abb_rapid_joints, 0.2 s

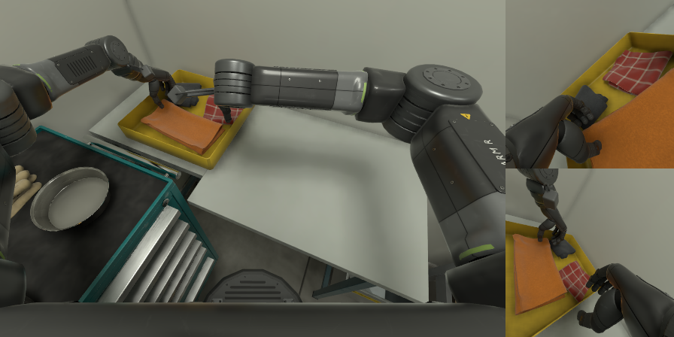R joints 87 11 -89 96 38 -78 78, 529 74 142, 21 4 -98, 96 19 21, 45, tips 15 17 124, 21 76 125, 4 76 125, -12 77 122, -27 79 109. L joints 90 33 -107 45 119 -44 -28, 673 293 56, -3 1 -100, -87 50 3, 40, tips 15 -19 124, 21 -74 125, 4 -74 125, -12 -75 122, -28 -76 109. Torso joints 333. Base. Head 0 55. Camera 73 2 533, 56 0 -83, 0 -100 0
T_ROB_R: MoveAbsJ [86.8,11.4,-89.2,95.8,38.1,-77.8,78.4], vmax, fine, tool0;
T_ROB_R: g_MoveTo 44.6;
T_ROB_R: Set_thumb [15.0,16.7,124.0];
T_ROB_R: Set_index [20.7,76.3,125.3];
T_ROB_R: Set_middle [4.1,76.2,125.1];
T_ROB_R: Set_ring [-12.4,76.5,121.9];
T_ROB_R: Set_little [-27.4,79.0,108.8];
T_ROB_L: MoveAbsJ [89.6,33.3,-107.3,44.6,118.6,-44.3,-28.2], vmax, fine, tool0;
T_ROB_L: g_MoveTo 39.8;
T_ROB_L: Set_thumb [15.0,-19.4,124.2];
T_ROB_L: Set_index [21.1,-74.1,125.1];
T_ROB_L: Set_middle [4.1,-74.2,125.5];
T_ROB_L: Set_ring [-12.2,-75.0,121.8];
T_ROB_L: Set_little [-28.0,-76.5,109.2];
Set_torso [333.3];
Set_base [0.0,0.0,0.0];
Set_head [0.1,55.0];

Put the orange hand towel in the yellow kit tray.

T_ROB_R: g_MoveTo 44.4;
T_ROB_R: Set_thumb [14.9,16.9,124.0];
T_ROB_R: Set_middle [4.2,76.3,125.0];
T_ROB_R: Set_ring [-12.4,76.4,121.8];
T_ROB_R: Set_little [-27.3,79.1,108.8];
T_ROB_L: MoveAbsJ [91.2,33.7,-107.1,45.2,118.0,-45.8,-27.4], vmax, fine, tool0;
T_ROB_L: g_MoveTo 40.2;
T_ROB_L: Set_thumb [15.1,-19.0,124.2];
T_ROB_L: Set_index [21.0,-74.7,125.1];
T_ROB_L: Set_middle [4.1,-74.3,125.5];
T_ROB_L: Set_ring [-12.2,-75.4,121.8];
T_ROB_L: Set_little [-28.0,-76.7,109.2];
Set_base [-0.1,0.0,0.0];
